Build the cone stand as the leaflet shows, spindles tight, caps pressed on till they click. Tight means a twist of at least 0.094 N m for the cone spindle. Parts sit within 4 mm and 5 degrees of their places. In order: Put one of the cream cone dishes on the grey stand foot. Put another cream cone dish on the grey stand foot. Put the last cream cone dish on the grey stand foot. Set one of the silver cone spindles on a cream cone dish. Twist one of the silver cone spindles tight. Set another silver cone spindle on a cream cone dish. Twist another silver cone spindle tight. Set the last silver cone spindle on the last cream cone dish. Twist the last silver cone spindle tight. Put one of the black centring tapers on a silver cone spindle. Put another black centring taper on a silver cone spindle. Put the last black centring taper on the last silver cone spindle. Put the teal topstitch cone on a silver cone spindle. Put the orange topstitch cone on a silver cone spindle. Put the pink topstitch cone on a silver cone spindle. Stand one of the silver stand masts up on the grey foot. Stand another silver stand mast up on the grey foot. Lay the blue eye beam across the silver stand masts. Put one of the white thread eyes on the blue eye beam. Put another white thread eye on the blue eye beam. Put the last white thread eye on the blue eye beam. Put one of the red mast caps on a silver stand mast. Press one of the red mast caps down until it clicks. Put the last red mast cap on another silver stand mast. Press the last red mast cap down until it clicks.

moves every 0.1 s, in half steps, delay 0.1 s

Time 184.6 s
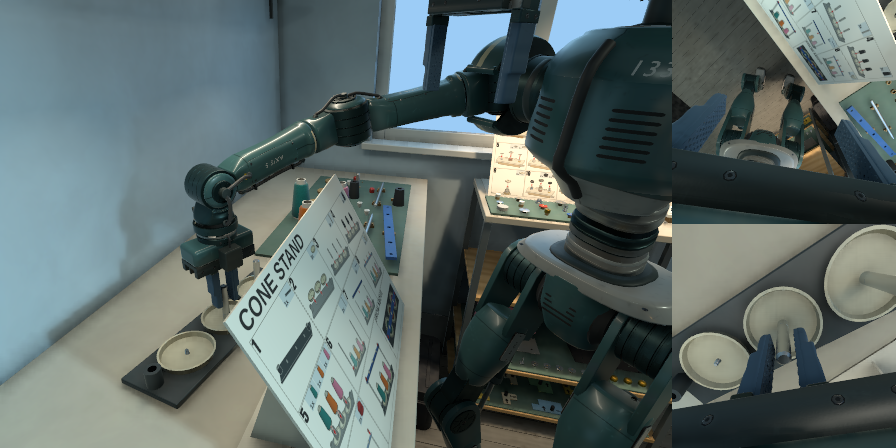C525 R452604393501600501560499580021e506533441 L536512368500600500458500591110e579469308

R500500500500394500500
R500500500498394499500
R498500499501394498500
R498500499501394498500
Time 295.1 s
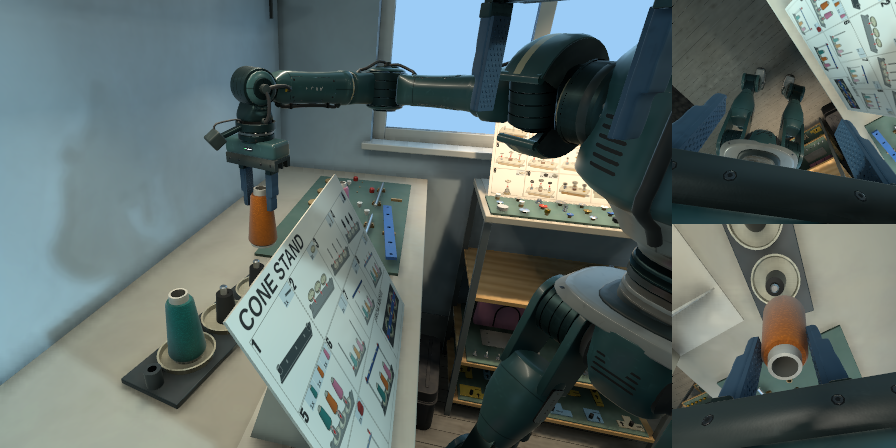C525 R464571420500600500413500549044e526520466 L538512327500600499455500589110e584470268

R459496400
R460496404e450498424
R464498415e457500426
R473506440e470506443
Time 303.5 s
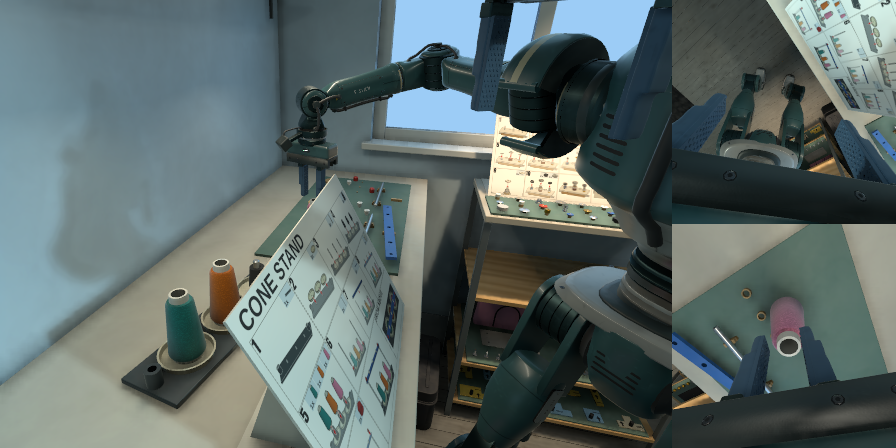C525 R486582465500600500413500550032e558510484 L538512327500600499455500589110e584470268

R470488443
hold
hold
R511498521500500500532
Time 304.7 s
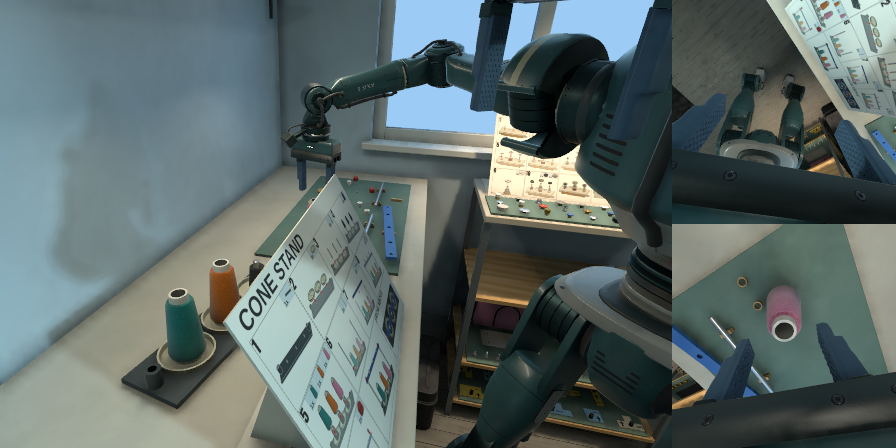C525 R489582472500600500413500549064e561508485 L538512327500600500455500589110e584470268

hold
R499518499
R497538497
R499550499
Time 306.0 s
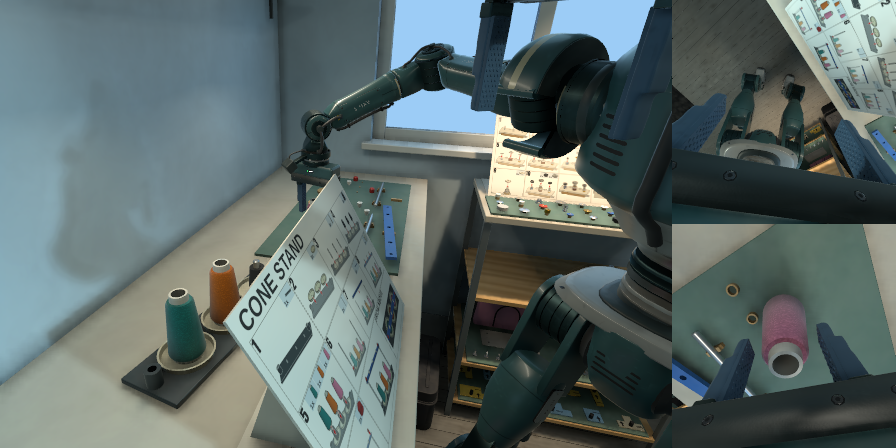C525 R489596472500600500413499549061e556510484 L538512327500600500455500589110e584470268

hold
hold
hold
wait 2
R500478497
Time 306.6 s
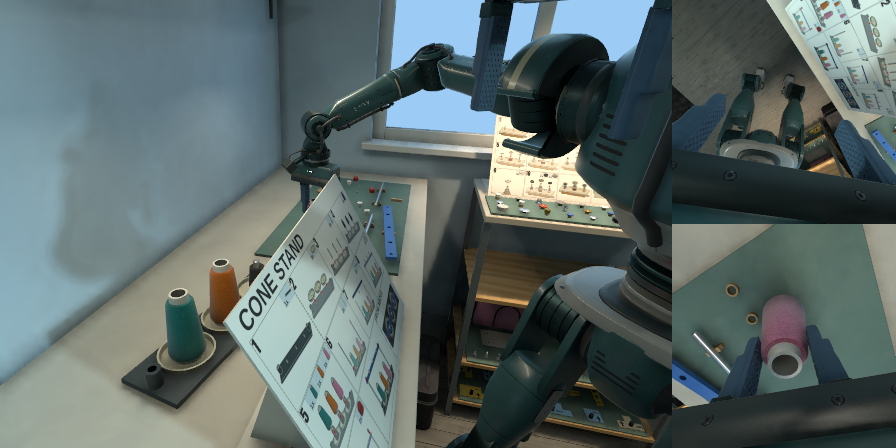C525 R489596472500600500413499549044e556510484 L538512327500600500455500589110e584470268

R498454493
R488434478e510506504
R478428456e493512499
R466442434
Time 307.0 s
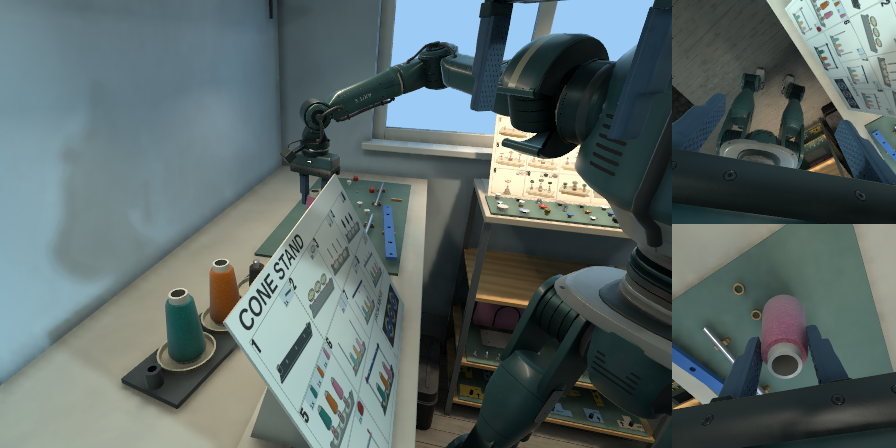C525 R488588470500600500413500549044e558510484 L538512327500600500455500589110e584470268

R459462417
R455476407
R455480404
R456480409499502501500
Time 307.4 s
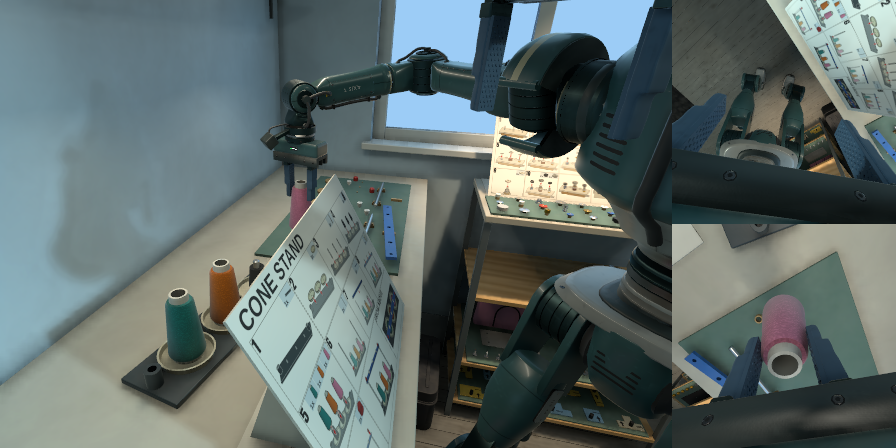C525 R480578453500600500413500549044e549513481 L538512327500600499455500589110e584470268

R456480409
R456480406
R456482406
R458482410
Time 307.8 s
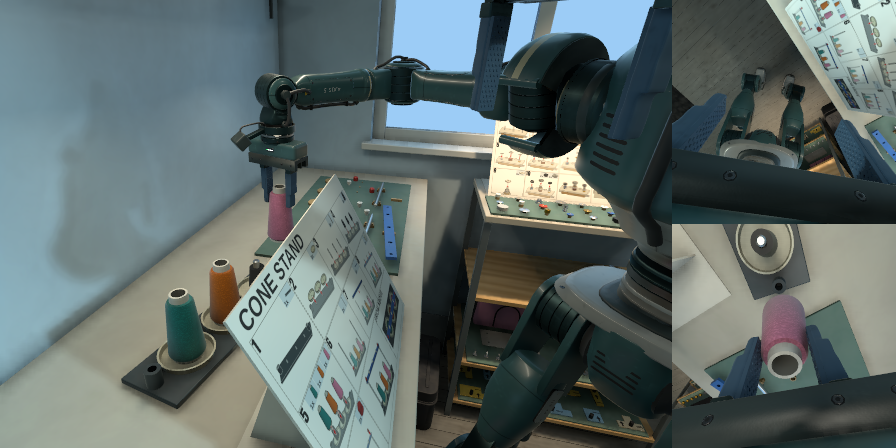C525 R471574434500600500413500549044e535518473 L538512327500600499455500589110e584470268

R462486422
R473496443
R484508467
R494510486
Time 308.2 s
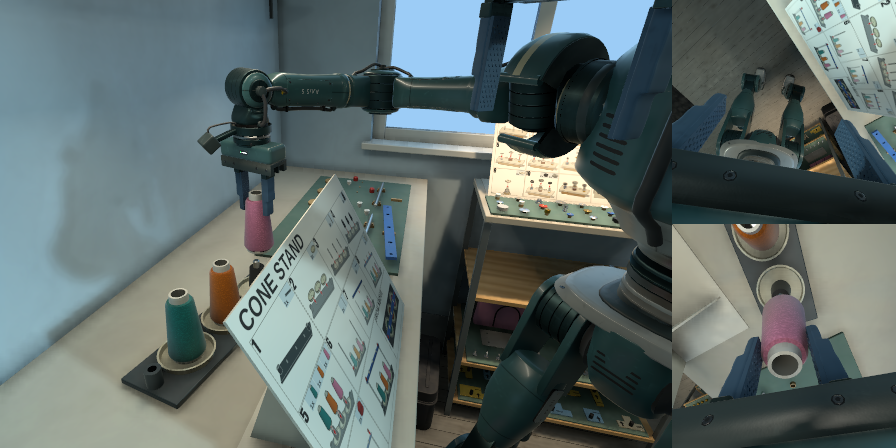C525 R463571417500600500413500549044e523522462 L538512327500600500455500589110e584470268

hold
hold
hold
R500508500
R499516501
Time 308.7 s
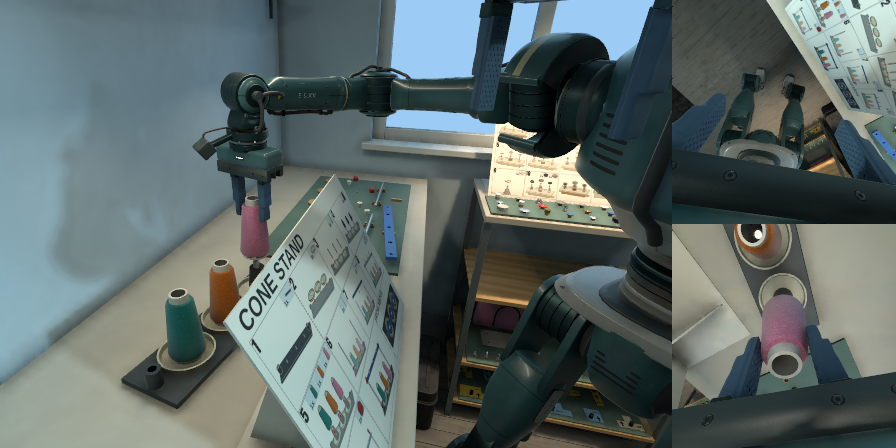C525 R462573415500600500413500549044e522522461 L538512327500600500455500589110e584470268

R499518501
R500518500
R500520500
R501526501
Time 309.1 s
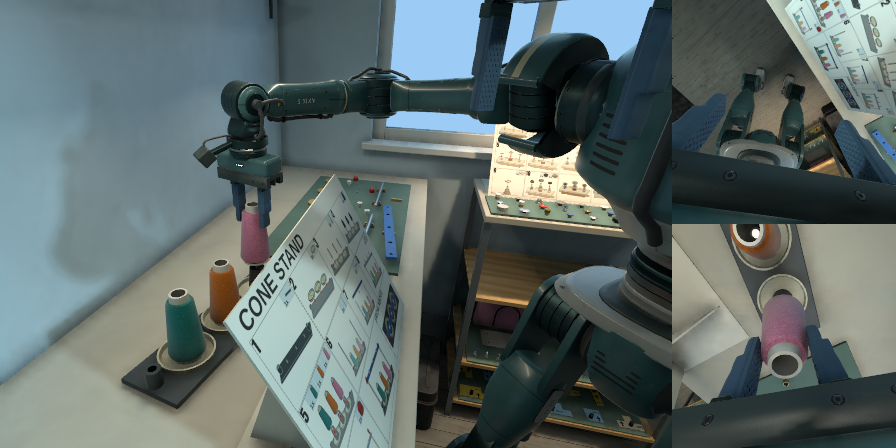C525 R462576416500600500413500549044e522523461 L538512327500600500455500589110e584470268

R500538500
R500548500
R501554499
R501552499
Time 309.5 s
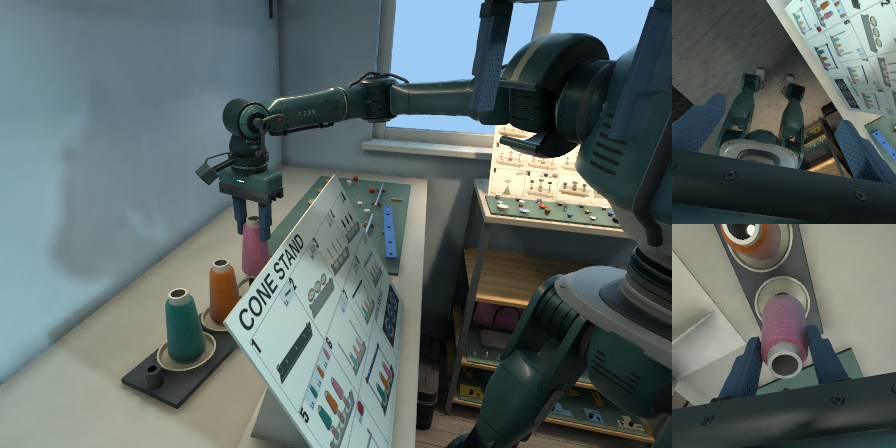C525 R462585416500600500413500549044e522525460 L538512327500600500455500589110e584470268

R500538500
R501524501500500500512
R501512501
hold
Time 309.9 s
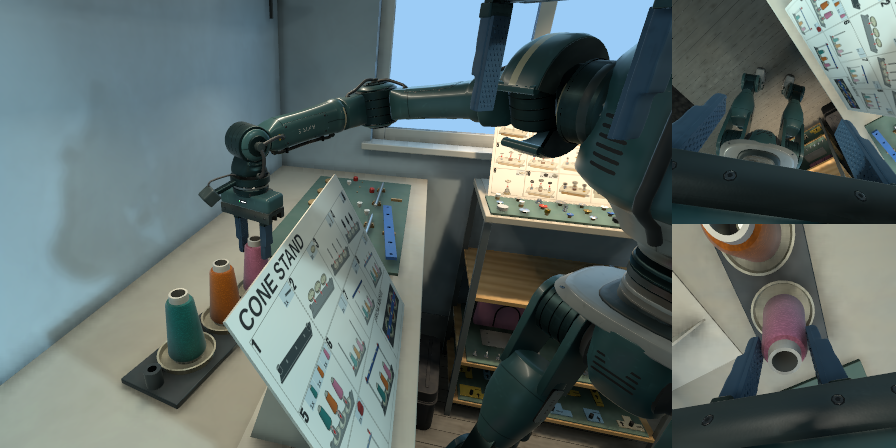C525 R462593416500600500413500549047e522528460 L538512327500600500455500589110e584470268

hold
hold
hold
R500478500
R502456504500500500475
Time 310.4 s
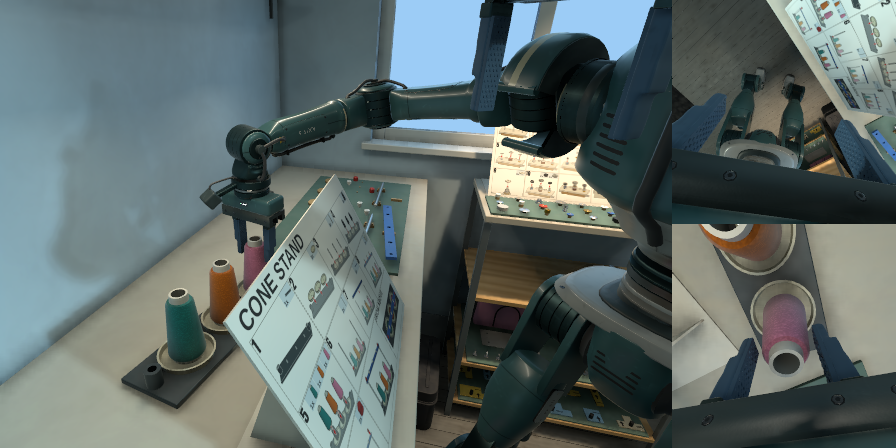C525 R462594416500600500413500549055e522528460 L538512327500600500455500589110e584470268

R518450522494496503500
R537460542488494508500
R552482561482494508500
R561504569479492508500
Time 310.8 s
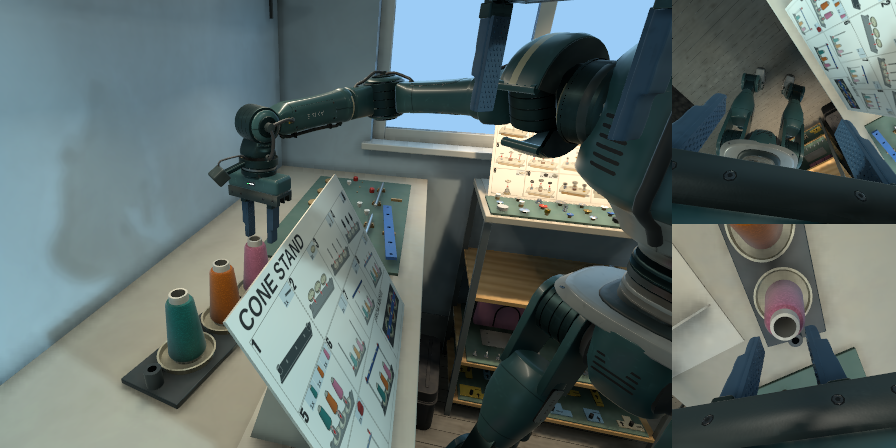C525 R466585420497600496412499548037e528523467 L538512327500600500455500589110e584470268

R564516572478490510500
R566516573478490510500e599450555
R567516575478490510500
R566514573476490508500
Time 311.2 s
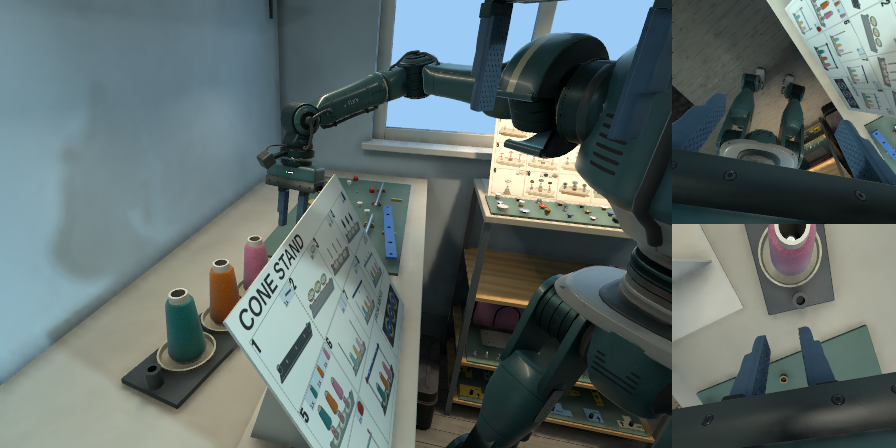C525 R478587433491598482410500543030e548513481 L538512327500600500455500589110e584470268

R566516573478490507500
R566514573478492507500
R566514573478492507500e573494512
R566514573478490507500e574510511
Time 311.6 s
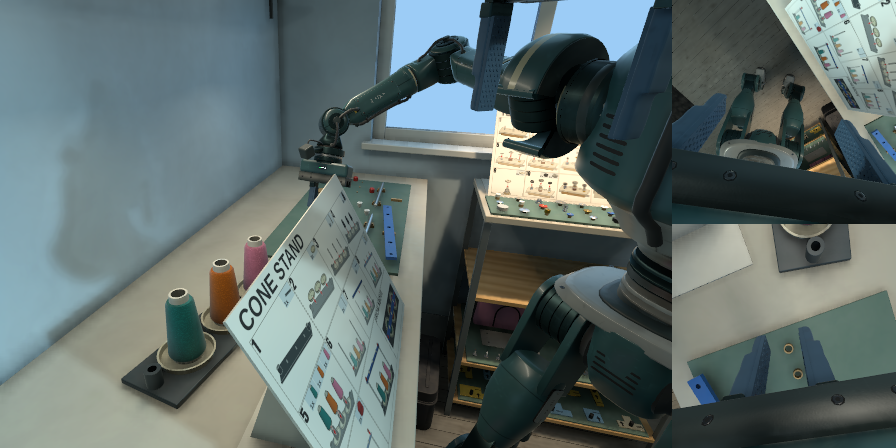C525 R493590451486592463407500536030e566505485 L538512327500600500455500589110e584470268

R566514573478490507500
R567514575478490507500
R569512573478490507500
R567512572478490507500
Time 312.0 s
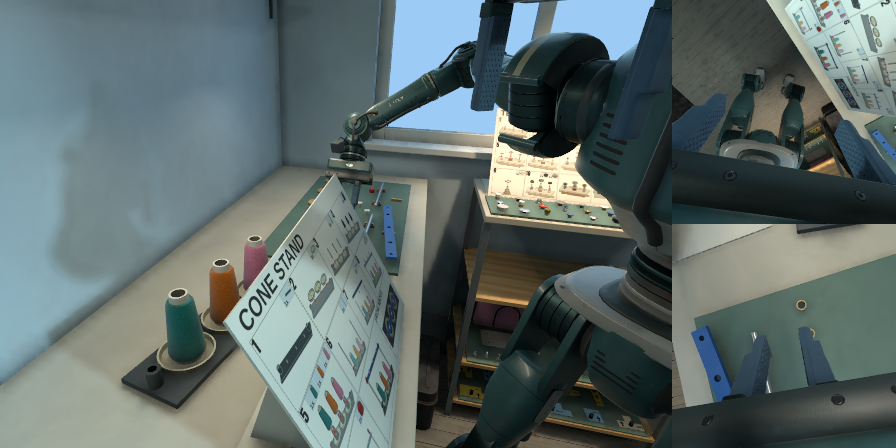C525 R507593467483584448405500531030e580508487 L538512327500600500455500589110e584470268

R564512569479490505500e523540502
R558512564480492504500
R540518545487494502500
R519524523493496502500
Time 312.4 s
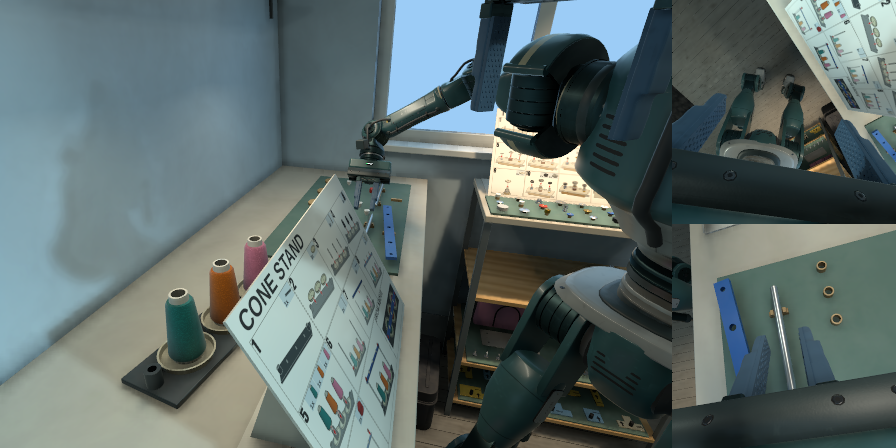C525 R521596482483573434403500524030e586516487 L538512327500600500455500589110e584470268

R507518507497498500500
hold
hold
R500500500
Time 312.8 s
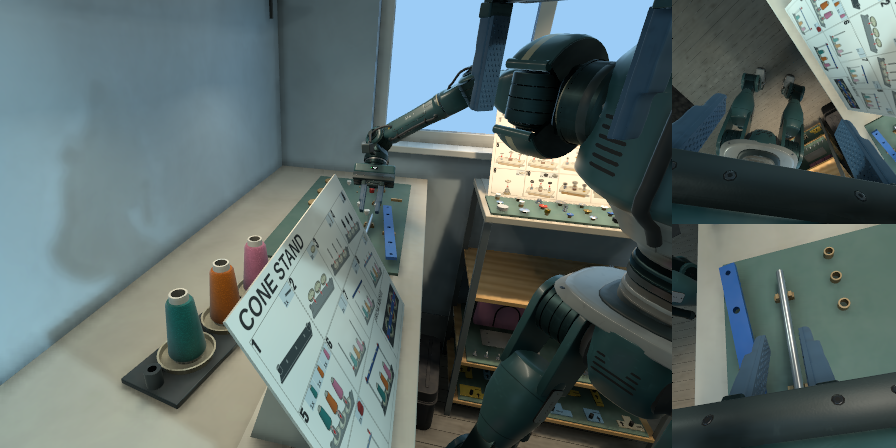C525 R524599485483571431403500523030e585519487 L538512327500600500455500589110e584470268

R499504499
R495520493
R492540488500502500500
R492554490
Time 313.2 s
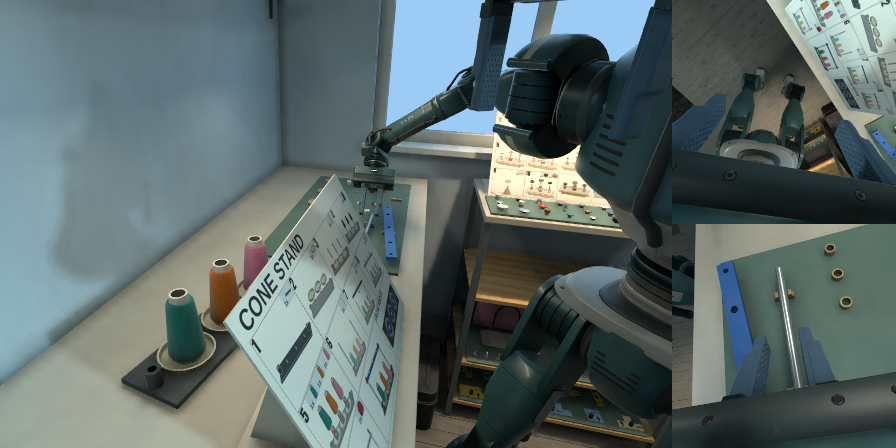C525 R523602484483571431403500523030e584520487 L538512327500600500455500589110e584470268

R497556497
R499550501
R500542500
R500526500
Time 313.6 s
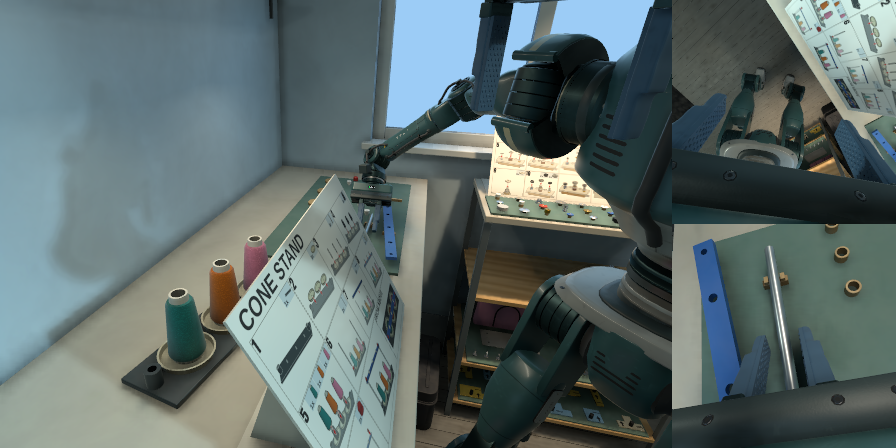C525 R522613483483571431403500524030e579526487 L538512327500600500455500589110e584470268

hold
R501510501501500499470
hold
hold
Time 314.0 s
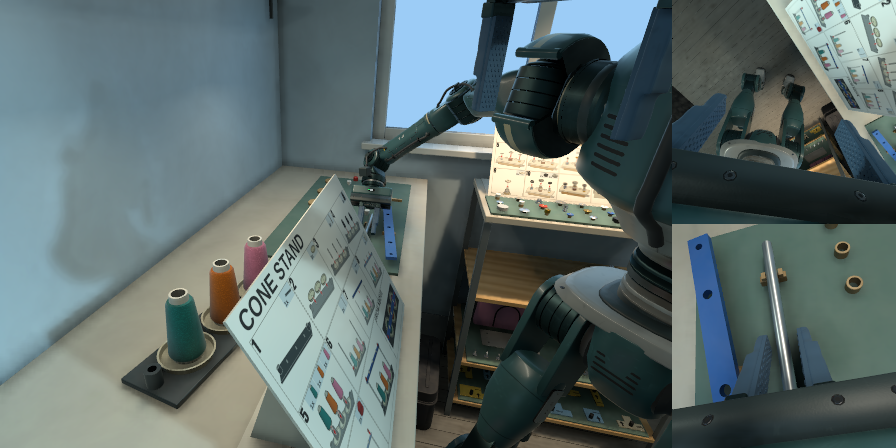C525 R522614483482570431403499524022e578528487 L538512327499600500455500589110e584470268

hold
hold
hold
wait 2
R501484499
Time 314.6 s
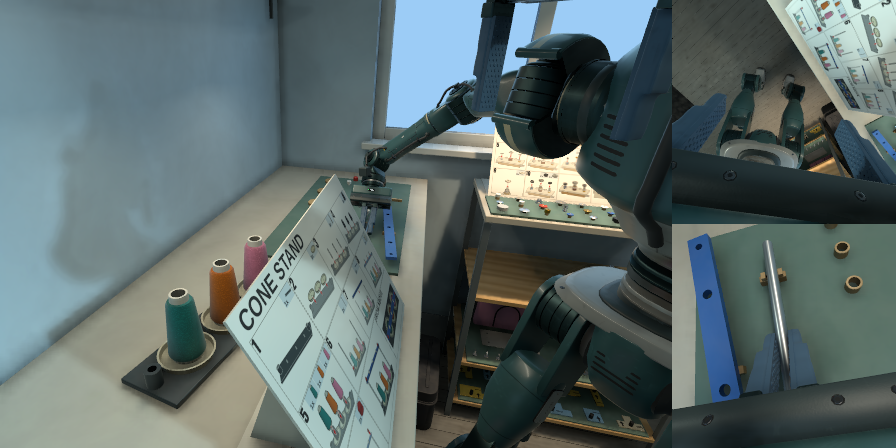C525 R522614483482570431403499524010e578528487 L538512327499600500455500589110e584470268

R497460497501504496500
R480444490498516485500
R464446483493530472500
R451452477491536465500
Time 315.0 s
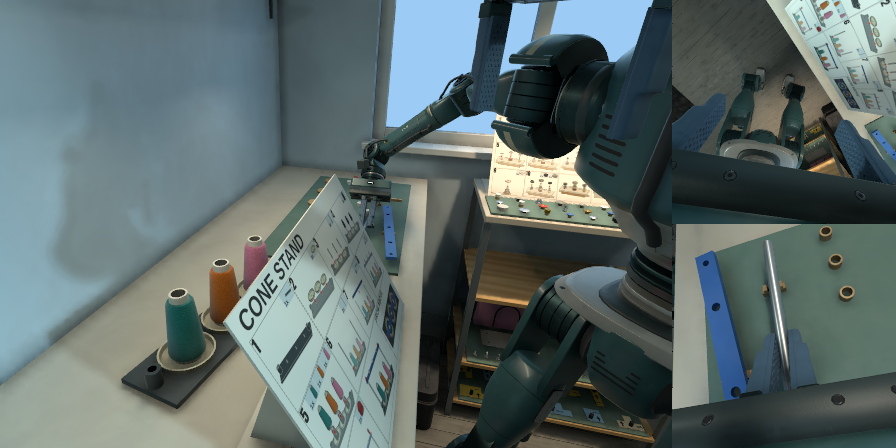C525 R521607482483571432404504529010e580522487 L538512327500600499455500589110e584470269

R445460474490538464500
R441464473490538464500
R436464469491540462500
R433468466493540464500
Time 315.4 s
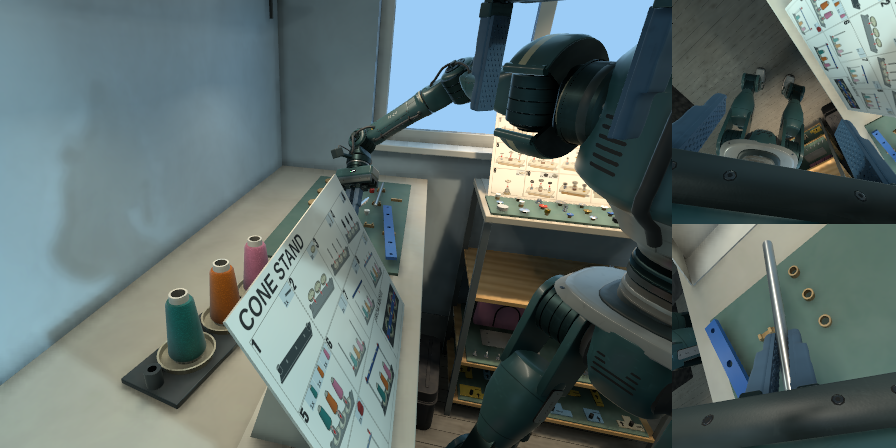C525 R511599478483571431417528549010e573516487 L538512327500600499455500589110e584470268

R429470462493540464500
R424470458490540464500
R423472457490540464500
R420476454493540464500
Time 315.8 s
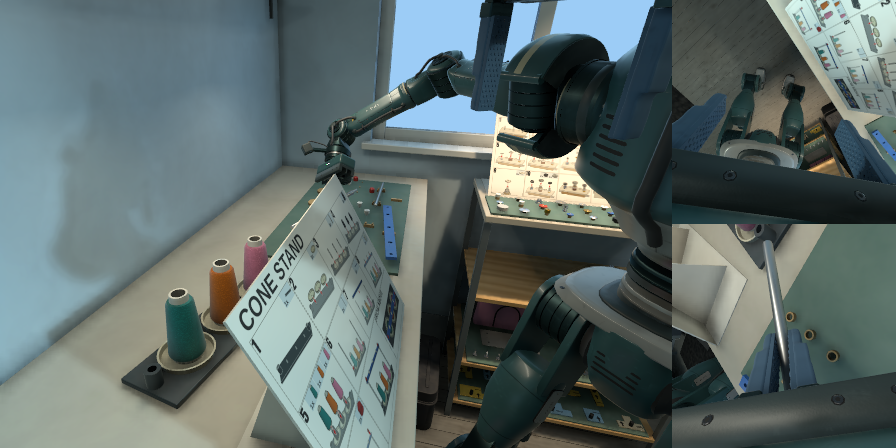C525 R494591469484571431450554568010e563513486 L538512327500600499455500589110e584470268

R420476451493538464500
R418478447491538462500
R418480444491540462500
R417480440493540464500
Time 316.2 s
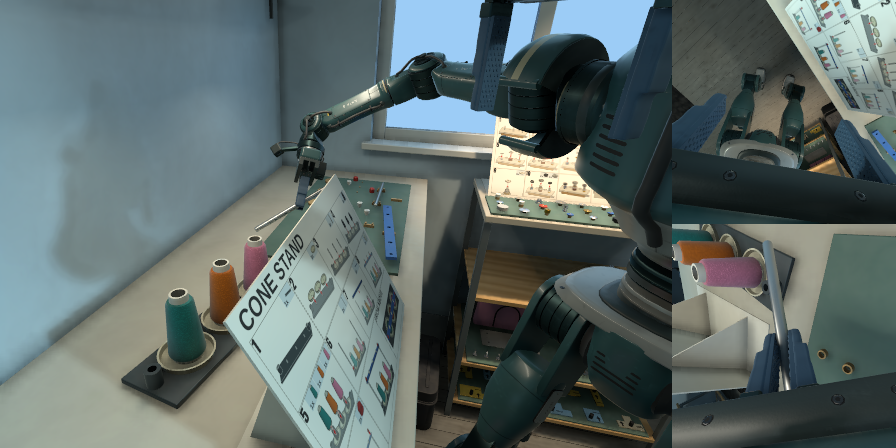C525 R477586459485571431487568572010e551515482 L538512327500600499455500589110e584470268

R419480437493540464500
R422482434493540464500
R425486431493540464500
R426486427493540464500e436510455
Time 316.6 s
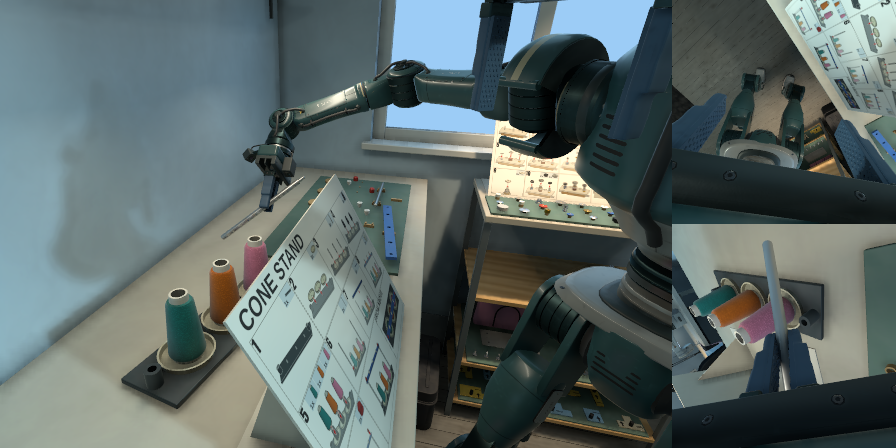C525 R462582447485571431522570567010e539519475 L538512327500600499455500589110e584470268

R426486424493540464500
R430486420493540464500
R438492419491540462500
R441492416491540462500
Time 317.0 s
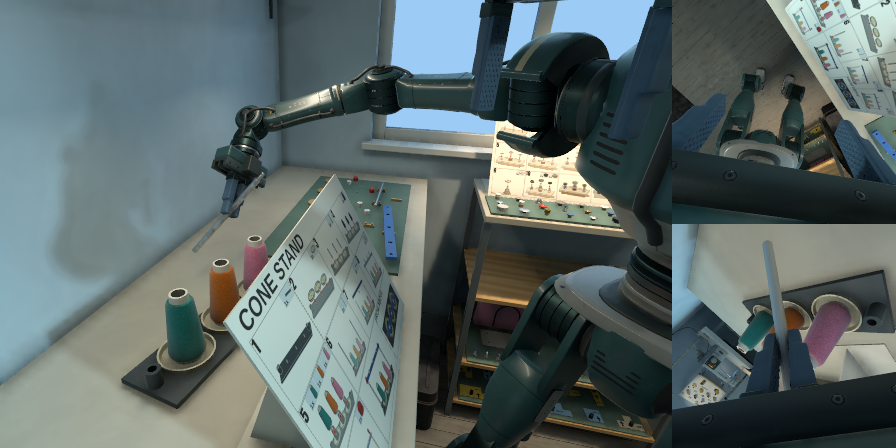C525 R444579429485571431562561549010e525521464 L538512327500600499455500589110e584469268

R446492413493540464500
R453494409493540464500
R459494408493540464500
R466496404493540464500
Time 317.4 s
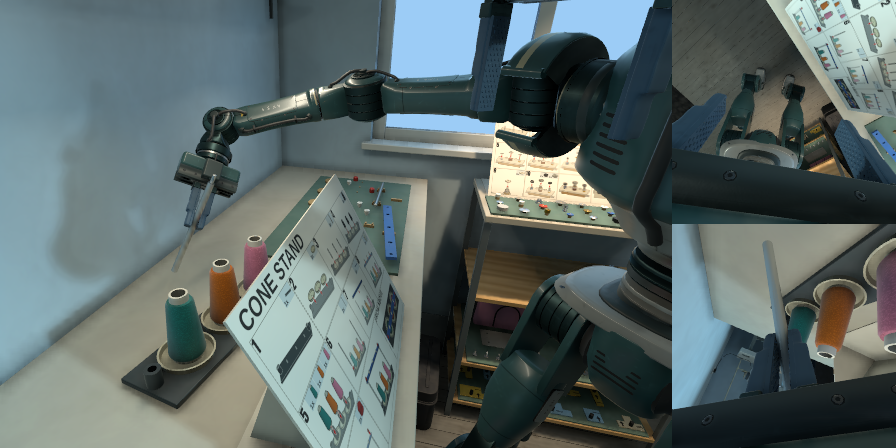C525 R433577411485571431588541524010e514523450 L538512327500600499455500589110e584469268

R473496402493540464500
R481496402493538464500
R487498410493534466500
R491500427495528473500
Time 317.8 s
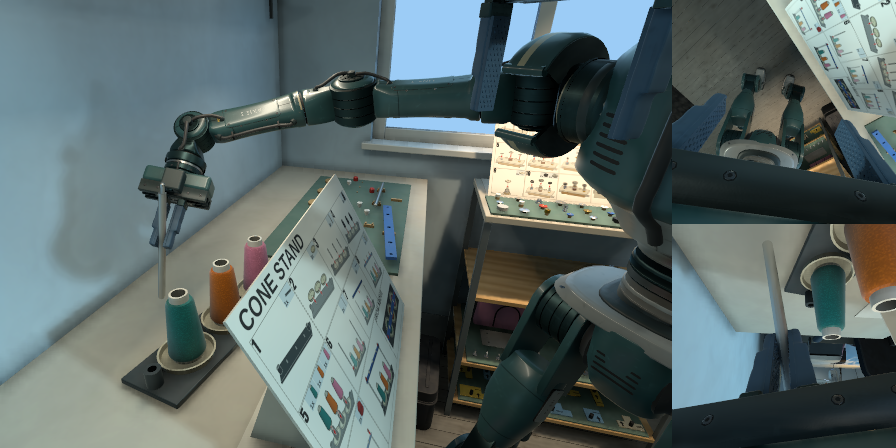C525 R427576390486571431599515495010e508523437 L538512327500600499455500589110e584469268

R495500449498520482500
R499498475498510490500
hold
hold
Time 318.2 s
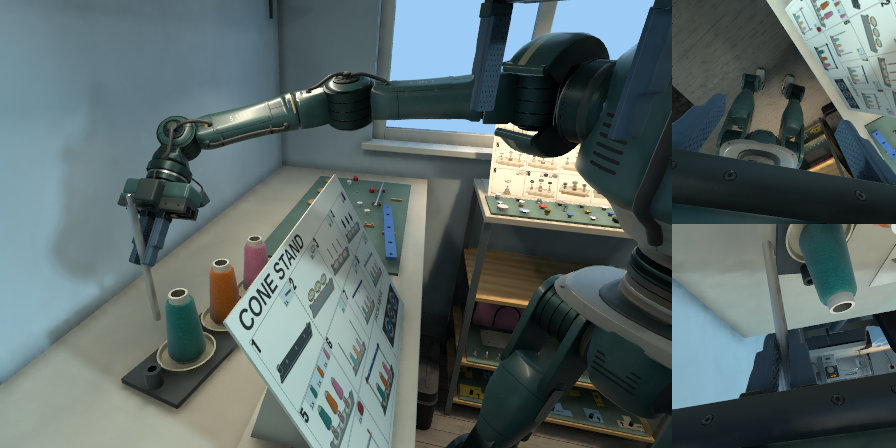C525 R425576378486571431598500480010e505523430 L538512327500600500455500589110e584469268

hold
R503500476499500501500e496492496
R508500450
R514498426497500500500
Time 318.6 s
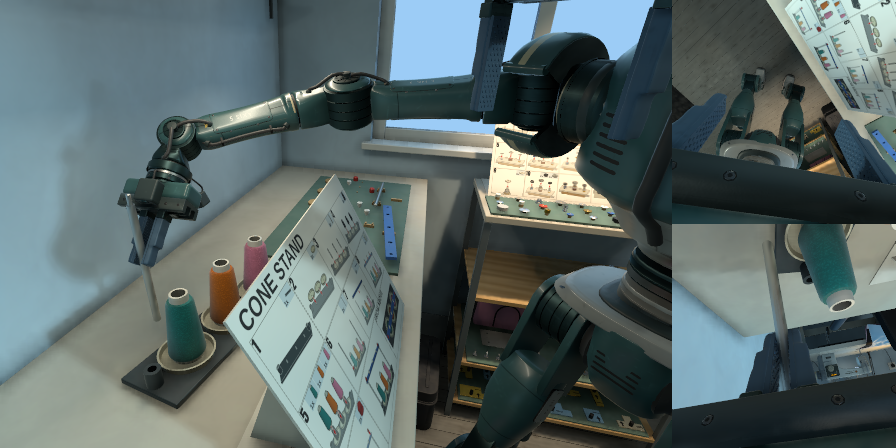C525 R426576377486570430598500480010e505522430 L538512327500600500455500589110e584470268

R516498417496500502500
R519500425
R523502445499500501500
R524500459
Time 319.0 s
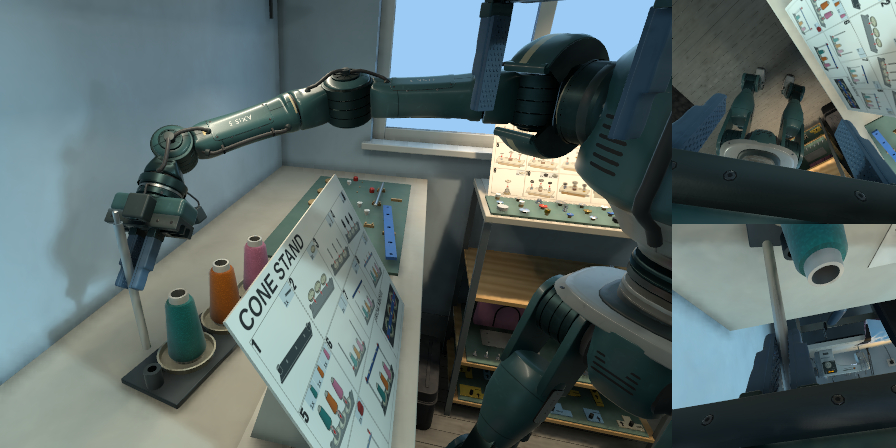C525 R428576362486569429598500480010e505521427 L538512327500600500455500589110e584470268

R523500469
R515500481
hold
hold
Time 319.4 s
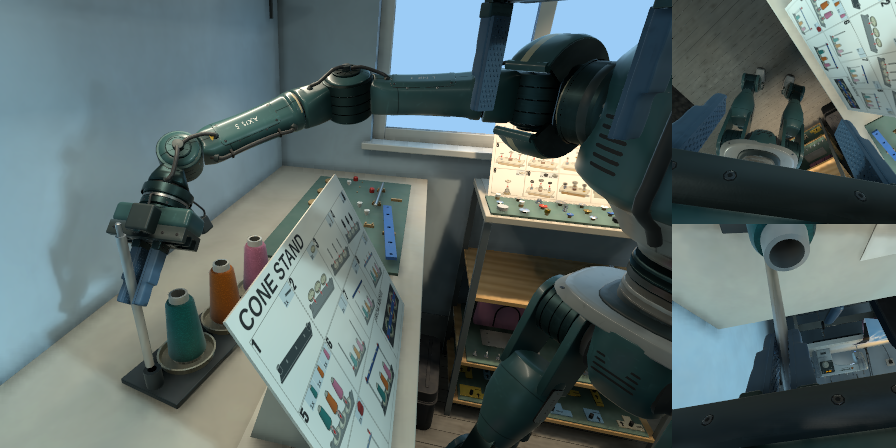C525 R433576354485569429598501480010e505519428 L538512327500600500455500589110e584470268

hold
hold
R501504501
R501510501
R501514501
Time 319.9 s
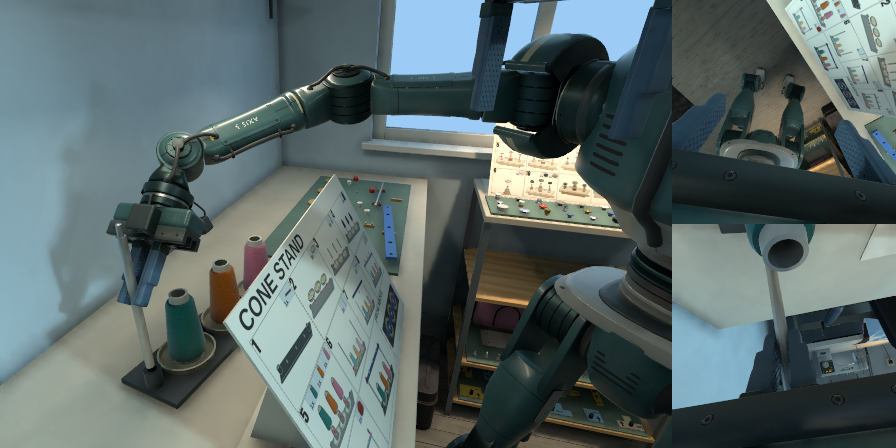C525 R434577354485569429598500480010e505520428 L538512327500600500455500589110e584470268

R500516500
R500526500
R500532500
R501530499
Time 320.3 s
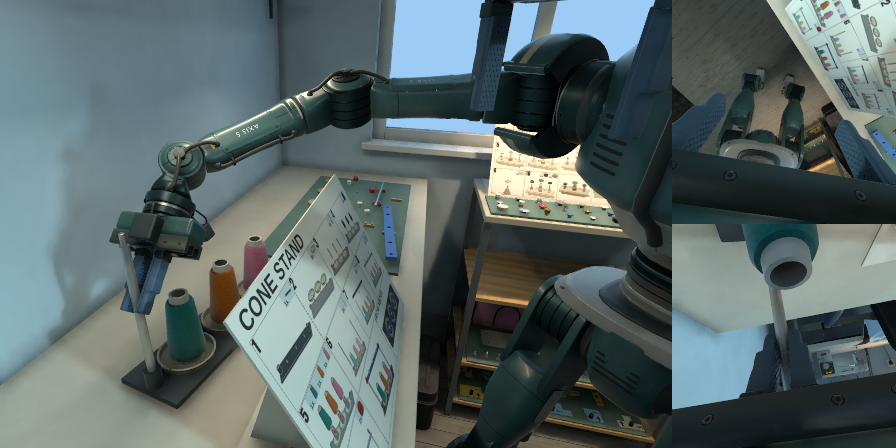C525 R434581354485569429598500480010e505522427 L538512327500600500455500589110e584470268

R501520499
R500510500
hold
hold
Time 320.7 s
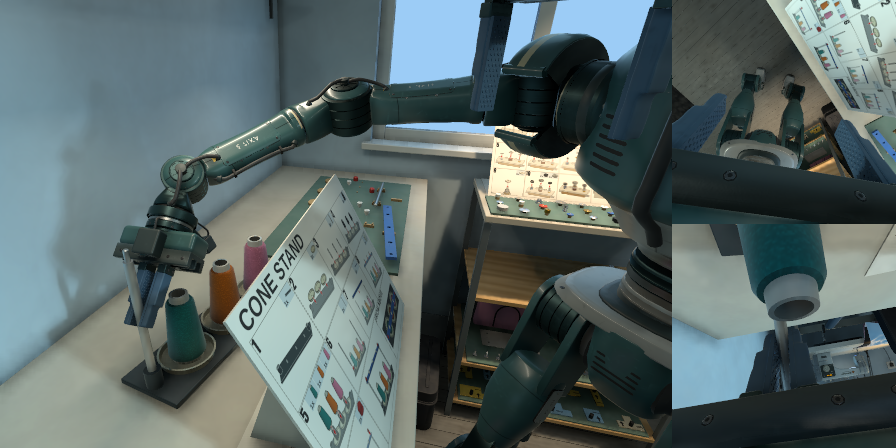C525 R434585354485569429598501480010e505525426 L538512327500600500455500589110e584470268

hold
R500502500500500500515
hold
hold
R500500500
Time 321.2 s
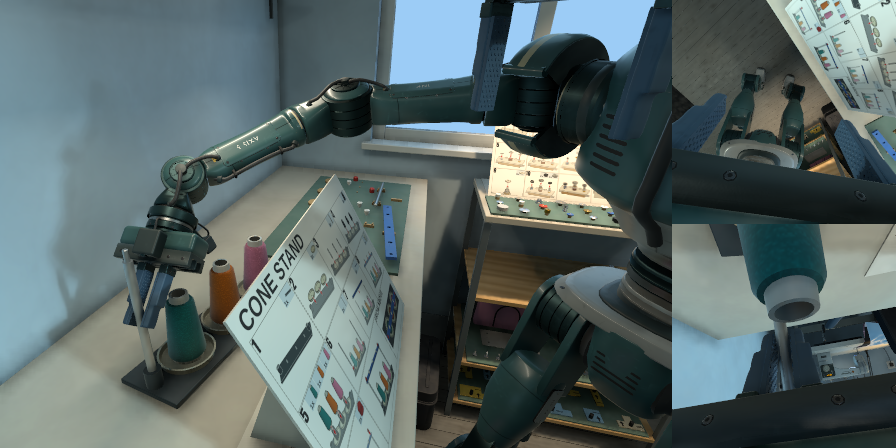C525 R434586354485569429598500480019e505525426 L538512327500600500455500589110e584470268

hold
hold
hold
hold
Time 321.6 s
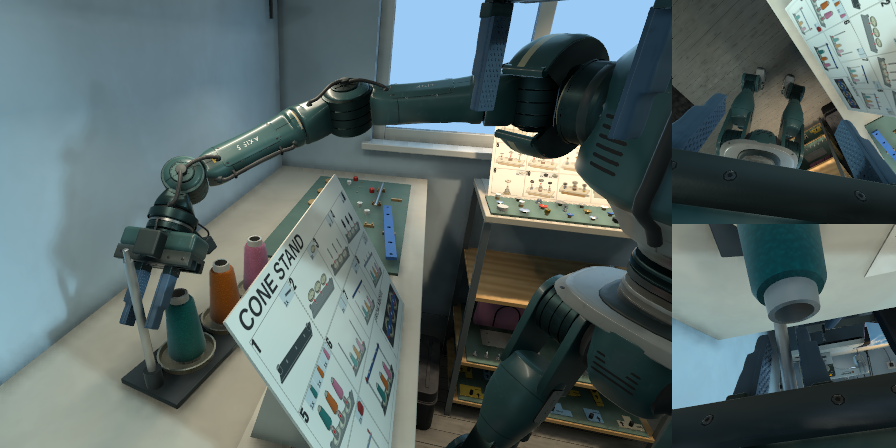C525 R434586354485569429598500480025e505525426 L538512327500600500455500589110e584470268

hold
R503486514
R506470529
R506454546
